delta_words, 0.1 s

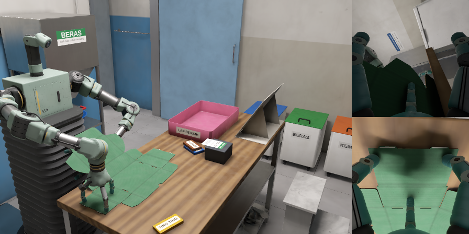R -307 798 1041, 0 100 0, -51 -1 86, 117, tips 0 -66 147, 58 34 146, -57 33 146. L -484 787 1306, -49 -4 -87, -13 99 3, 142, tips 0 82 147, 71 -41 147, -70 -37 148. Base. Camera 1664, 0 38 93, 100 -1 0

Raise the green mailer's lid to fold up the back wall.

R left 2 down 24 near 1 tipaway 0 close 15t500500500i490493503m496497501 L right 16 up 40 near 8 tipaway 5 cw 1 tipleft 9t500500501m499494498 B500500500
